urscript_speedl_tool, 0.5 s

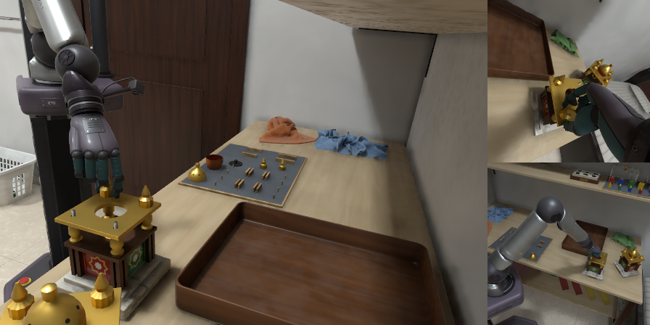R -232 303 589, 0 100 0, 54 0 -84, 13, tips 5 28 125, 26 66 126, 7 45 70, -10 40 63, -21 41 56. Camera 472, 3 37 93, 100 -8 0

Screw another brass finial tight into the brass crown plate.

speedl(in_tool([0.000, 0.000, 0.000, 0.00, 0.00, 0.00]), a=5)
rq_move(255)
set_thumb([0.026, 0.022, -0.002])
set_index([-0.014, -0.025, -0.007])
set_middle([0.000, 0.000, 0.000])
set_ring([0.000, 0.000, 0.000])
set_little([0.000, 0.000, 0.000])
